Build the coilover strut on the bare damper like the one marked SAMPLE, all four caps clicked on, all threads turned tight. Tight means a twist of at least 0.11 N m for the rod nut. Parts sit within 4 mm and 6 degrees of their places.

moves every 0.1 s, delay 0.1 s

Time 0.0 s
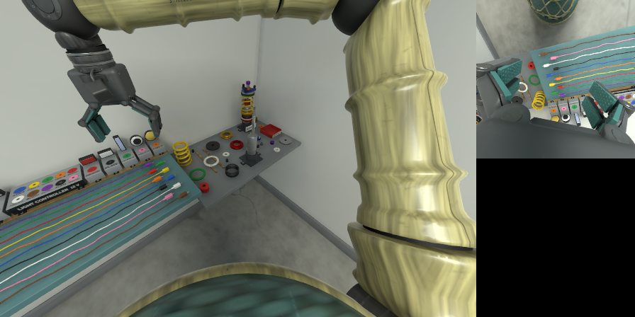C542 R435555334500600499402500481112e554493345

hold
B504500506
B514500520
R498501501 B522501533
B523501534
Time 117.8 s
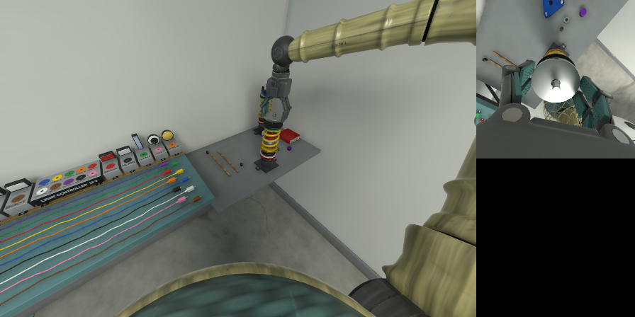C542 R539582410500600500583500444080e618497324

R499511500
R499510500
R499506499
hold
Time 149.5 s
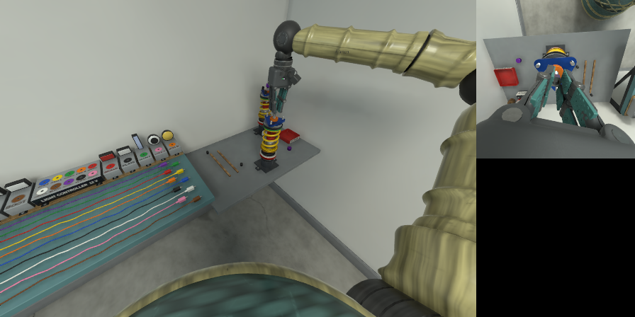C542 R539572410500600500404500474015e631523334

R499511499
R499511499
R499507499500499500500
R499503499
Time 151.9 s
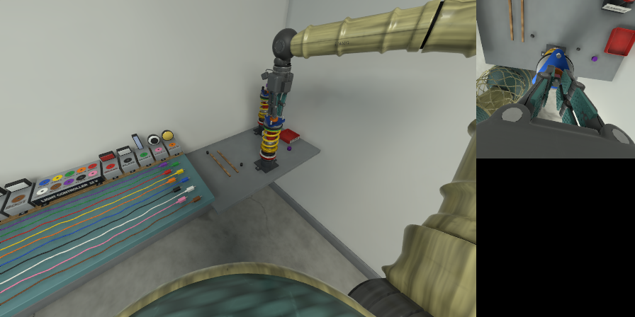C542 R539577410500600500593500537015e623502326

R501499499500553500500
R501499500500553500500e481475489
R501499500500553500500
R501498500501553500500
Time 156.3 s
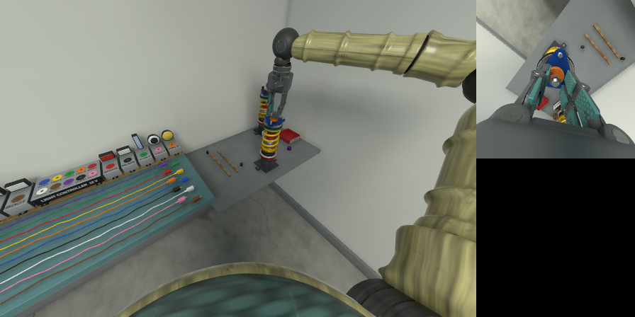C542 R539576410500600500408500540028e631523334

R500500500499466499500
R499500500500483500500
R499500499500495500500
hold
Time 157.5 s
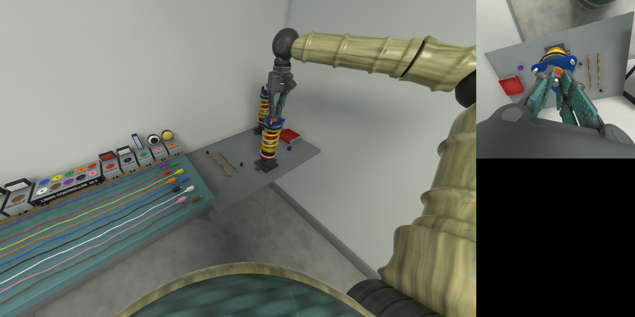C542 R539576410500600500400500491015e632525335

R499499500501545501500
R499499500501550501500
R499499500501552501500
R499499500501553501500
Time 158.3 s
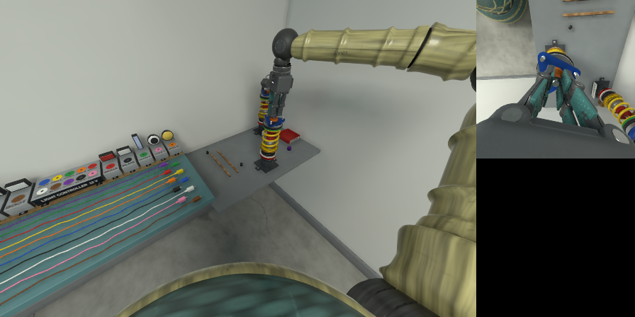C542 R539577410500600500483500598015e629517332

R500499500501552501500
R500499500501553501500
R500499500501553500500
R499499500501552500500
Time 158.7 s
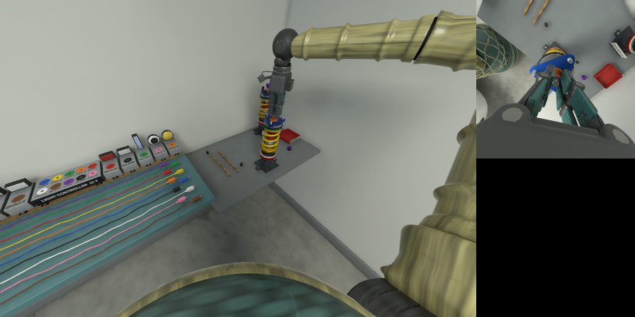C542 R539577410500600499559501581015e627510329

R499499500501552500500
R500499500501552500500
R500499500501553500500
R500499500501554500500
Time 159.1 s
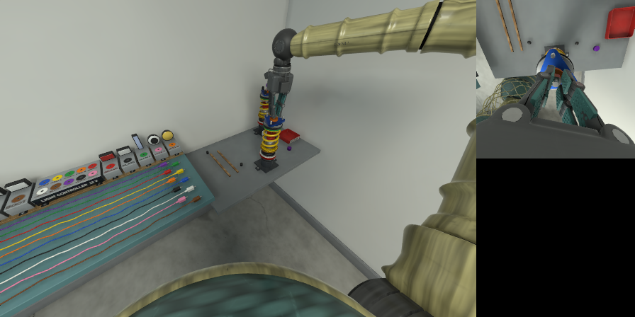C542 R539577410500600499599500514015e623503326

R500499500501554500500
R500499500501555500500
R500499500501555500500
R500499500501555500500
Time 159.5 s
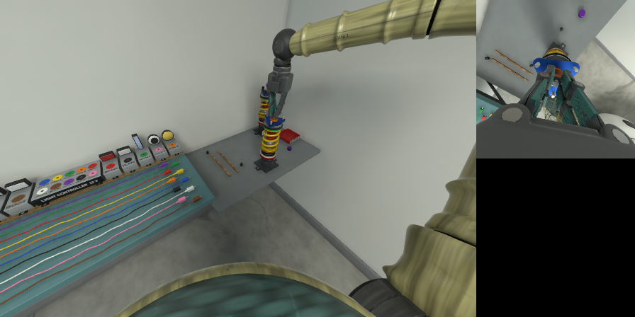C542 R539577410500600499576500436015e616494323

R500499500501555500500
R500499500501555500500
R500498500501550500500
R500498499501543500500
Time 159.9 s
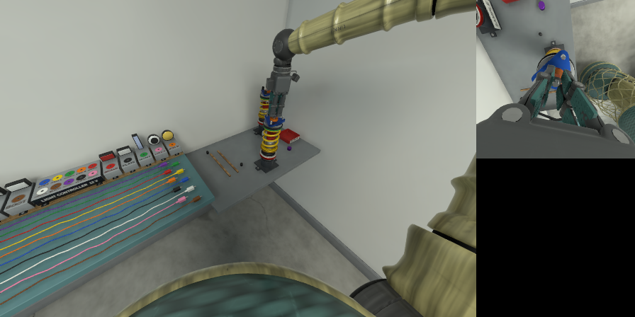C542 R539577411499600499502499400015e606483318

R500498500501529499500
R500498500501512499500
hold
hold
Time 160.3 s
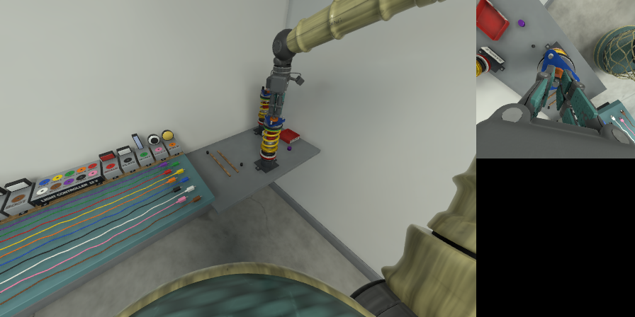C542 R539577410500600500459500409015e599477315

R500498500500500500513
hold
hold
R500500499
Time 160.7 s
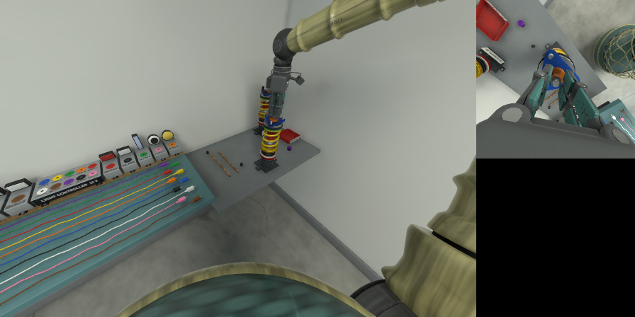C542 R539577411499600500458499409029e599477315

R500500499500496499500
R500500499500482499500
R499500500500466500500
R500501501500455500500
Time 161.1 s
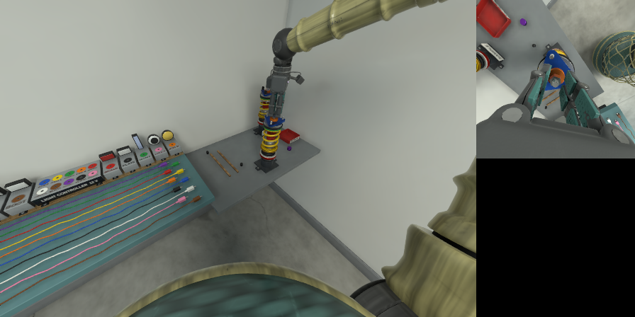C542 R539577410500600500464500407028e601479316

R500501500500448499500
R499500499500445499500
R499500500499445500500
R500500500499445500500
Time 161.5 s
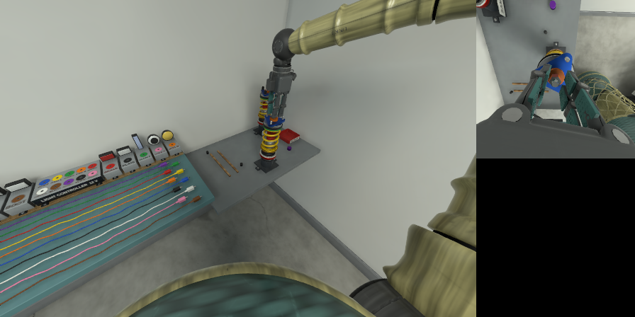C542 R539577410500600500534500406028e612488320

R500500500499445500500
R499500499500445499500
R498500500500446499500
R499500500499447500500
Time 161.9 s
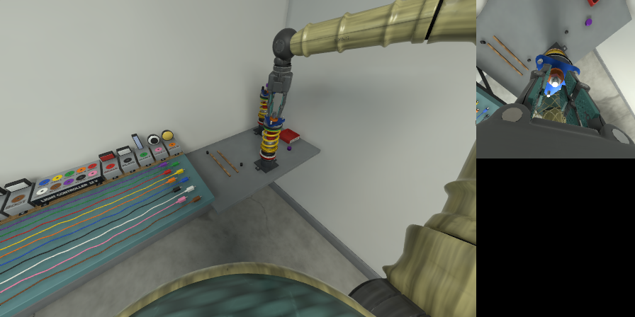C542 R539577410500600500593500464028e620499324

R500500500499447500500
R500500500500448500500
R499500499500448499500
R499500499500448499500
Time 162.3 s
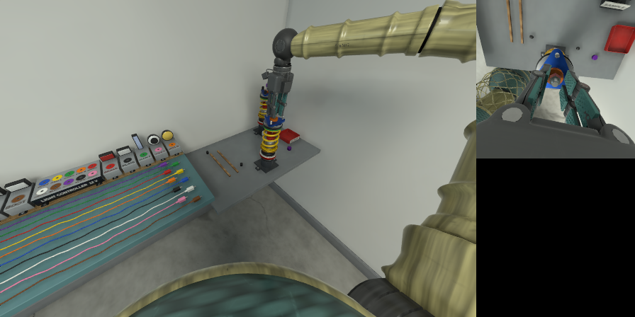C542 R539577411500600500586500552028e625507328

R499500500499448500500
R500500500499448500500
R499500500500447499500
R498500499500447499500
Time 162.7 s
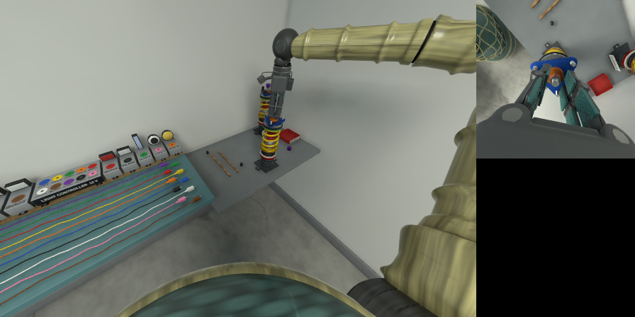C542 R539577410500600500522500597028e628514331

R499500499500448499500
R500500500499448500500
R500500500499448500500
R499500500500448499500
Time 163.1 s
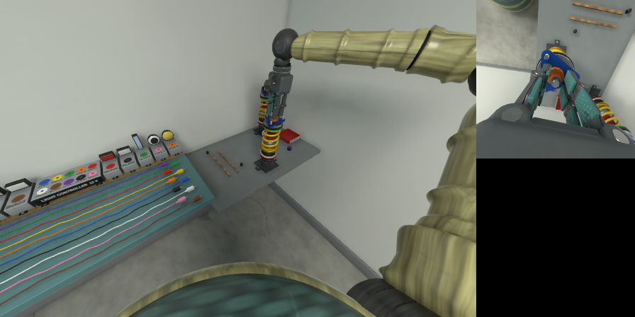C542 R539577410500600500445500584028e630520333

R499500499500448499500
R499499499500450499500
R500500500500456500500
R500500500499467500500
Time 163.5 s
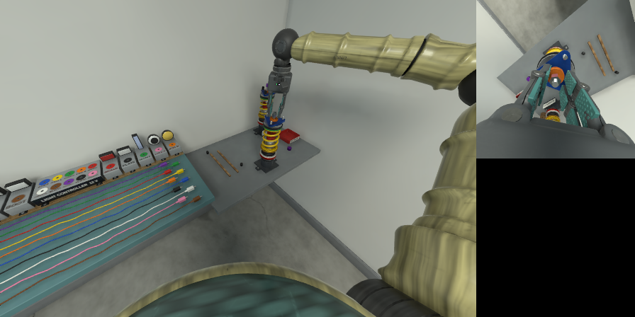C542 R539577410500600500402500520028e632524335

R499500500500484500500
hold
R499499499
hold
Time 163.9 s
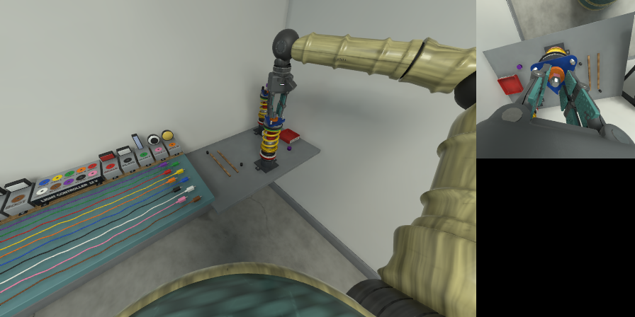C542 R539577410500600500401500490028e632526335

R500499500500501500472
hold
hold
hold
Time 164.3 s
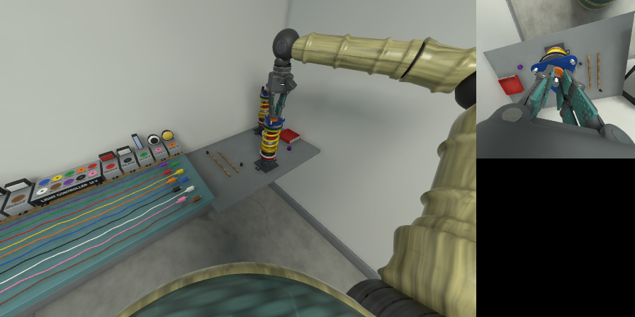C542 R539577410500600500400500491016e632526335

R499500500500507500500
R499500500500522500500
R499500500500537500500
R499500500500546500500
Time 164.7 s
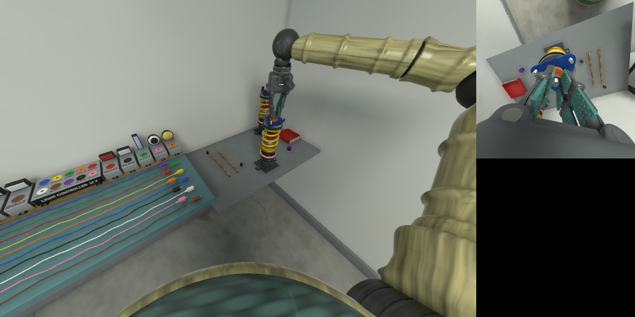C542 R539577410500600500400500506015e632525335

R499500500500551501500e498492497
R499500500500552501500
R499500500500552501500
R499500500501553501500
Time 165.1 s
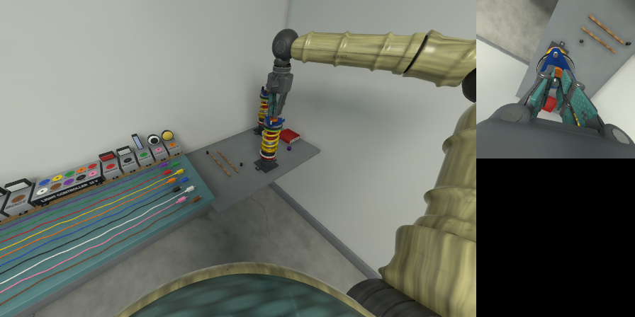C542 R539577411500600500431500573015e631521334

R499500500501553500500
R499500500501552500500
R499500500501552501500
R500500500501552501500
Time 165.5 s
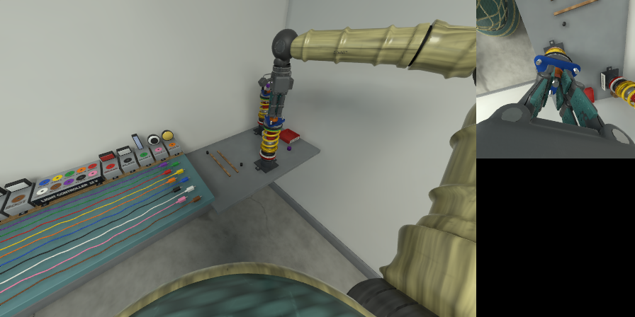C542 R539577410500600500505500600015e629515331

R500499500501552500500
R499499500501552500500
R499499500501552500500
R500499500501552500500
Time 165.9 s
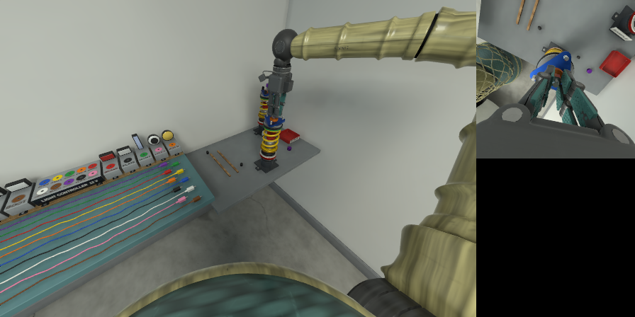C542 R539577410500600500575500566015e626508329

R500499500501552501500
R500499500501553500500
R500499500501554500500
R500499500501555500500
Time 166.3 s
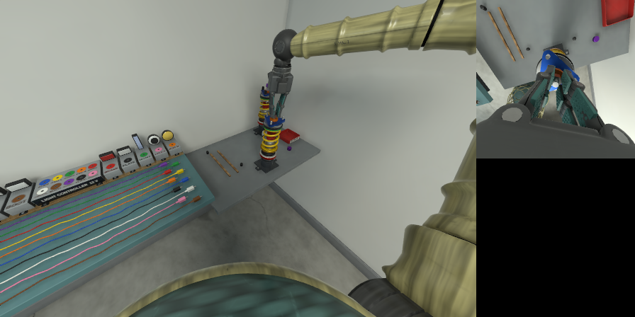C542 R539577411500600500600500492015e621501326

R500499500501555500500
R500499500501555500500
R500499500501555500500
R500499500501555500500
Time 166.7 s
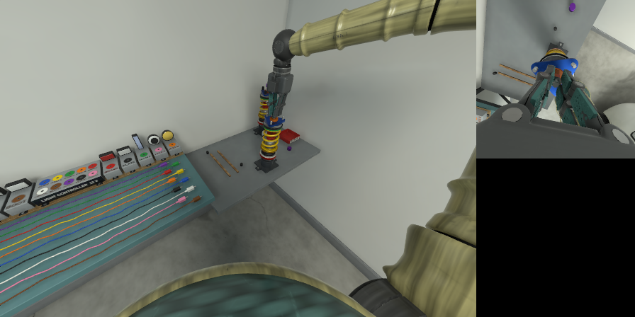C542 R539577410500600500560500420015e614491321

R500499500501555500500
R500499500501550500500
R500499500501543500500
R500499500501528500500
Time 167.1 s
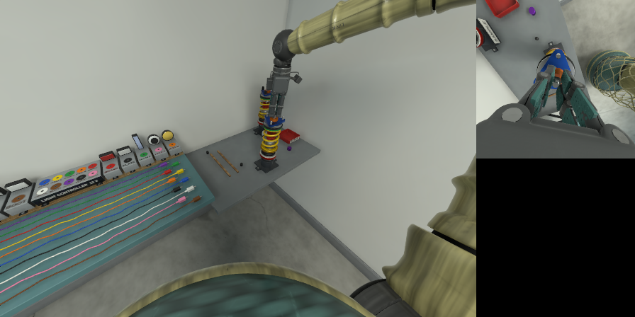C542 R539578411500600500483500402015e604481317

hold
hold
R500499500500500499513
hold
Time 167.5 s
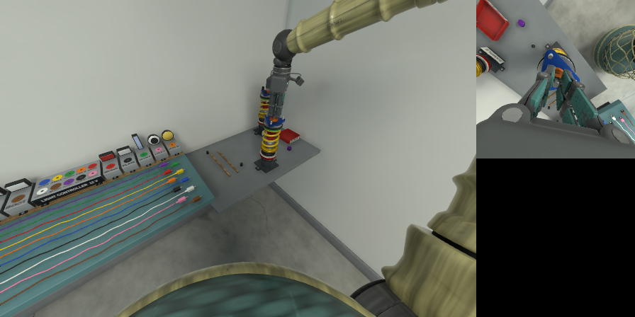C542 R539578410499600500459500409015e600478315

hold
R500499499
hold
R499500499500488500500
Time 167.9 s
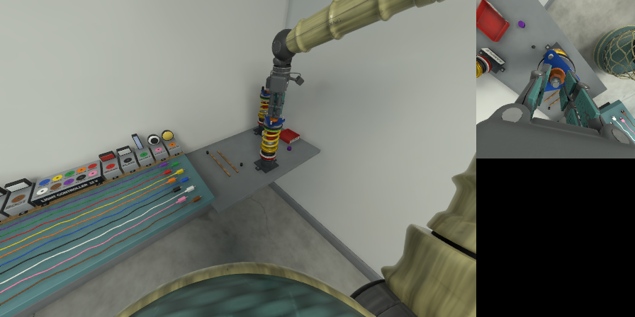C542 R539577411500600500459500409028e599477315

R499500500500472500500
R500501500500459500500
R500501500500450500500
R500500500500446500500
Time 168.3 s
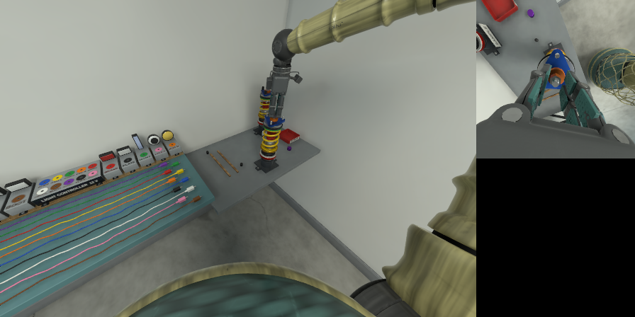C542 R539577410500600500495500400028e605482317

R500499500499445499500
R500500500499445499500
R499500500500445500500
R499500500500445500500
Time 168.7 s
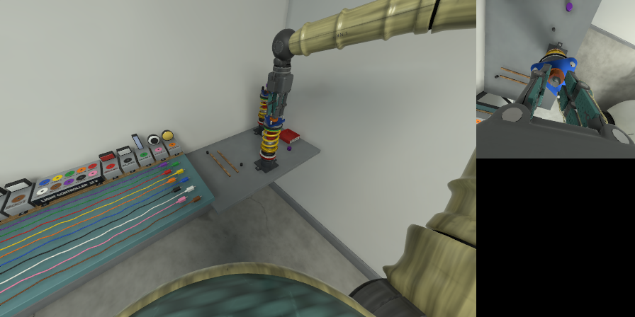C542 R539577410500600500571500430028e616493322

R500500500499446499500
R499500500499446499500
R498500499500447500500
R499500499500448500500
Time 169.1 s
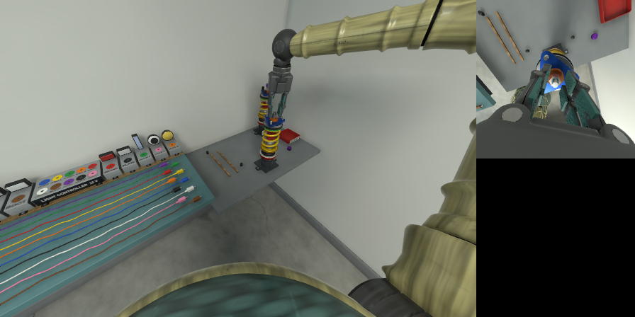C542 R539577411500600500600500496028e622502326

R500500500500448499500
R499500500499448499500
R499500499499448500500
R500500500499448500500
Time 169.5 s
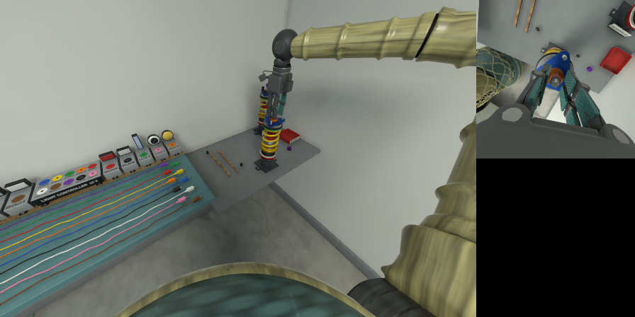C542 R539577410500600500565500576028e627510329

R500500500500448499500
R499500500500448499500
R499500499500447500500
R499500499499448500500
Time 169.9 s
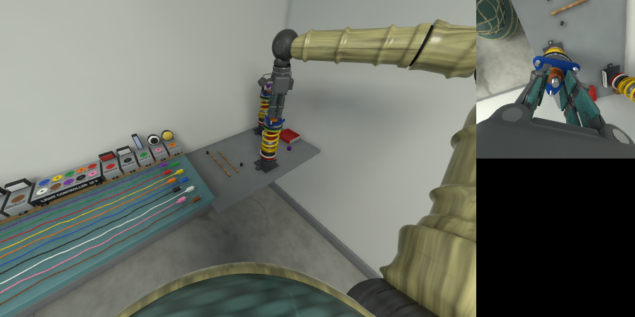C542 R539577410500600500490500600028e629516332

R500500500499448499500
R499500500500447499500
R499500500500448500500
R500499500500449500500e503514505
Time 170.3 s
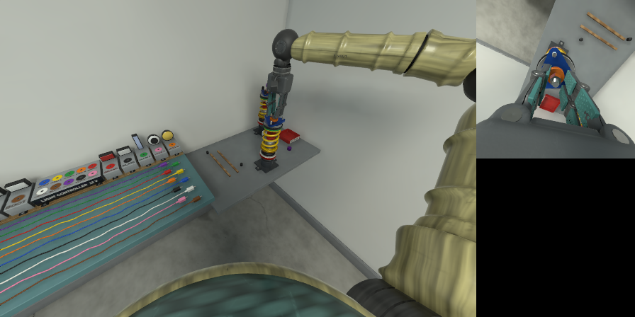C542 R539577410500600500421500562028e631522334

R500500500500453499500
R499500499500462499500
R498500499500478499500
R499500500500493500500
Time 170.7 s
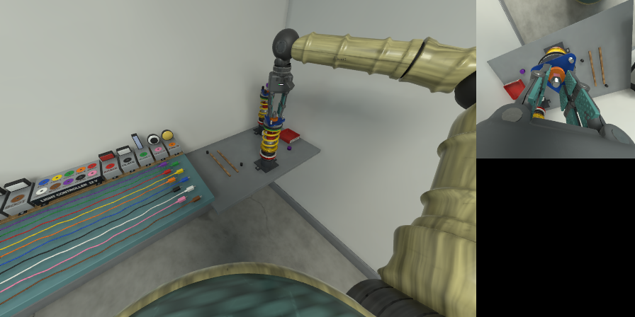C542 R539577410500600500400500497028e632526335

hold
R500499500500500500500
R499499499
hold
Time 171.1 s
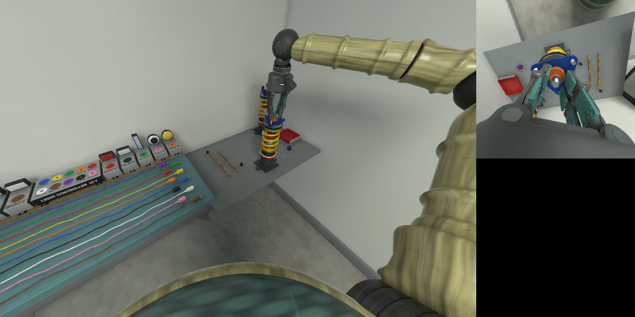C542 R539577411500600500400500490028e632527336

hold
R500500500500500500472
hold
hold
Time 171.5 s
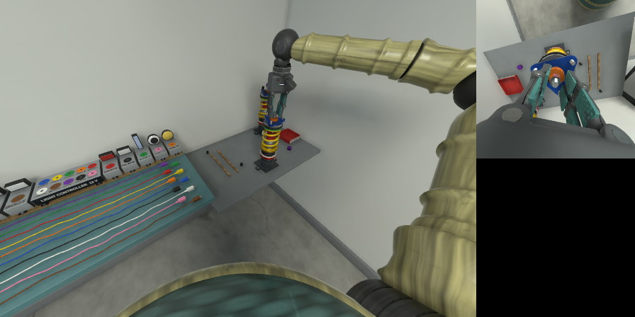C542 R539577410500600500400500490027e632527336

hold
hold
hold
R499499500500509500500
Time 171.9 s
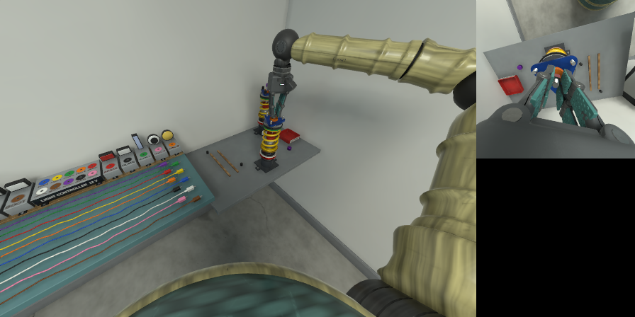C542 R539577410500600500400500490015e632527336

R499499500500525500500
R499499500500538500500
R499499500500547501500
R499499500501551501500
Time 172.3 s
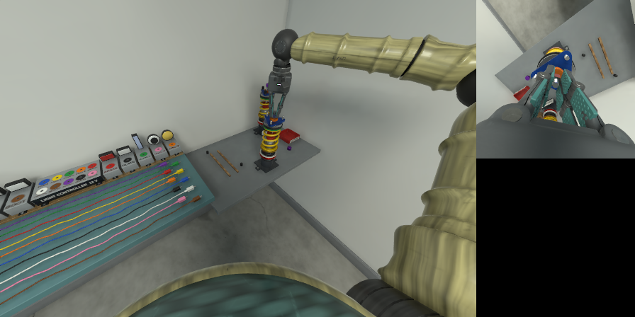C542 R539577410500600500406500533015e632525335

R499499500501552501500
R499499500501552501500
R499499500501552501500
R499499500501552501500
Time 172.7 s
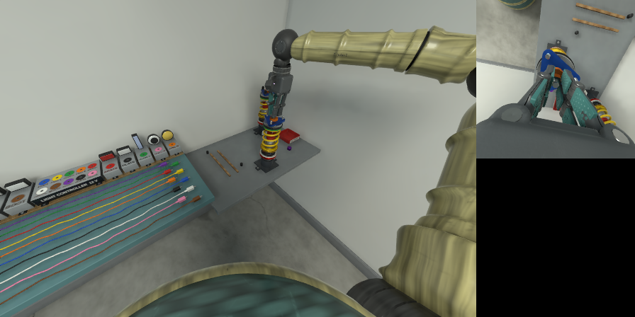C542 R539577410500600500449500586015e630519333

R499499500501552500500e497490496
R499499500501552500500
R500499500501552501500
R500499500501553501500
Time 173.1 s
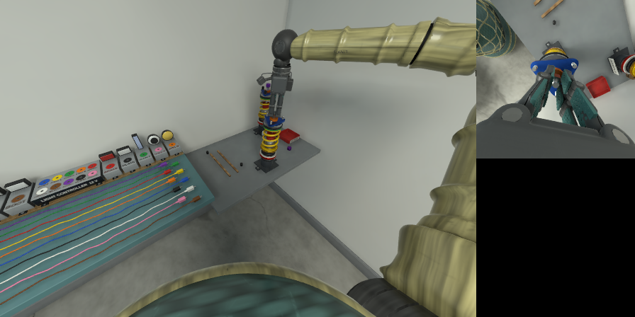C542 R539577410500600499526501597015e628514331

R499499500501553500500
R499499500501552500500
R499499500501552500500
R500499500501552500500
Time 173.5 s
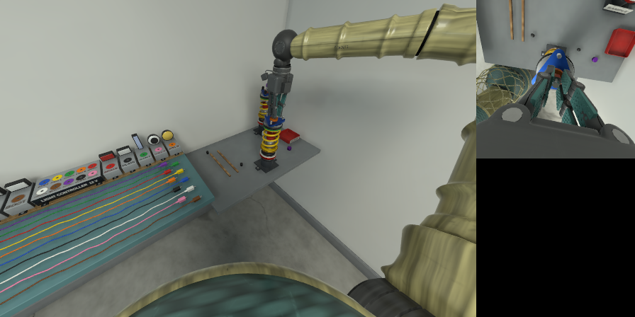C542 R539578410500600499588500548015e625508328

R500499500501553500500
R500499500501553500500
R500499500501553500500
R500498500501554500500
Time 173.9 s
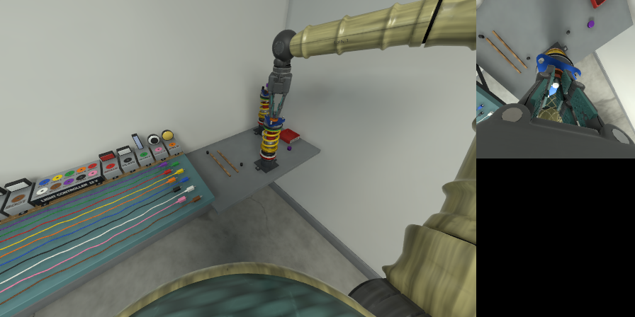C542 R539578410500600499592500460015e621500325

R500498500501554500500
R500498500501555500500
R500498500501555500500
R500498500501555500500
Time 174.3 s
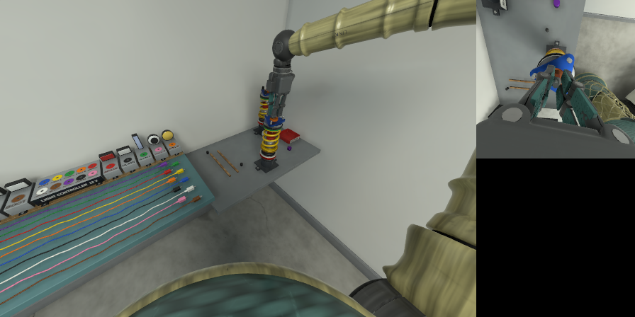C542 R539578410500600499532499405015e613490321

R500498500501550500500
R500498500501543500500
R500498500501528499500
R500498500501511499500
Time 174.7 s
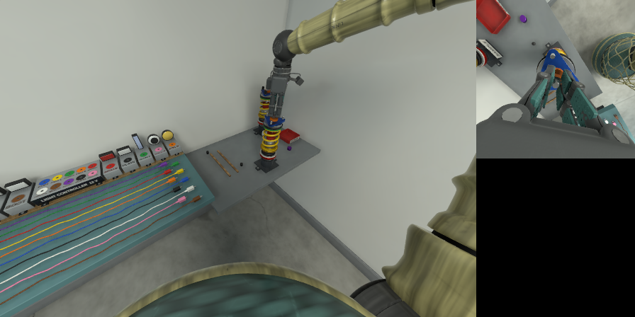C542 R539578411499600499463499407015e603481317

hold
hold
R500498500501499500513
hold
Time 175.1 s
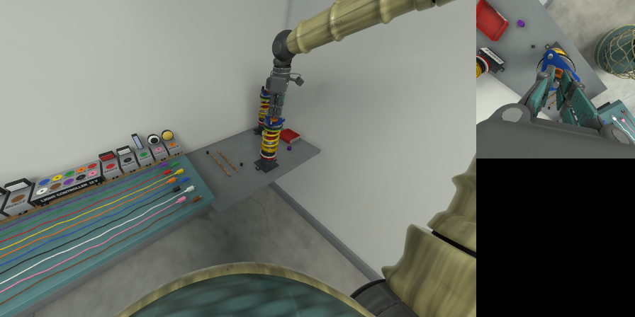C542 R539578410500600500458500409015e601479316

hold
R500500499500500499500
R500500499500495499500
R499500500500481500500
